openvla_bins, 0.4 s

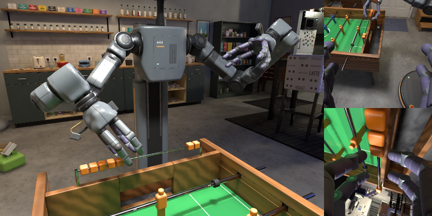R -93 134 636, 60 78 19, -41 8 91, 36, tips 22 -28 176, 22 27 176, -22 28 176, -22 -28 176. L 343 -198 913, -73 61 -31, -52 -20 83, 151, tips 22 88 176, 22 -88 176, -22 -88 176, -22 88 176. Camera 1236, 0 -96 -27

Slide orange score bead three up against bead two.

115 130 122 127 128 127 34 128 133 128 128 123 128 128 122 128 128 133 128 128 128 128 128 128 128 255 128 128 128 128 128 128 128 128 128 128 128 128
